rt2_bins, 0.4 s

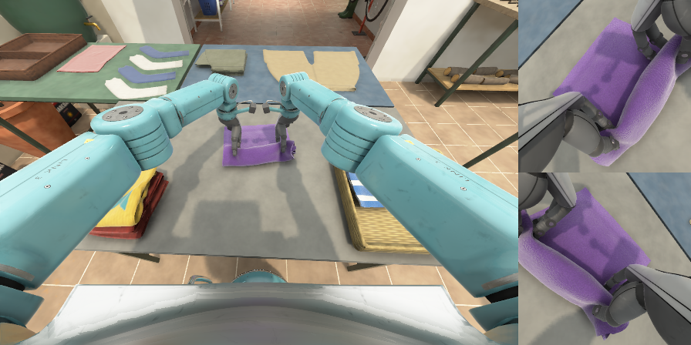R 583 -88 842, -61 -9 -79, 78 11 -61, 12, tips 17 36 124, 21 77 126, 3 50 126. L 571 88 841, -64 2 -77, -77 3 64, 6, tips 16 -27 126, 24 -47 124, 5 -49 125. Base. Head 0 56. Camera 147 0 1330, 56 0 -83, 0 -100 0

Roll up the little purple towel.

0 119 128 127 128 128 127 255 130 141 119 127 118 126 129 124 126 120 127 126 129 131 128 255 131 114 118 127 136 121 128 133 125 128 128 128 128 128
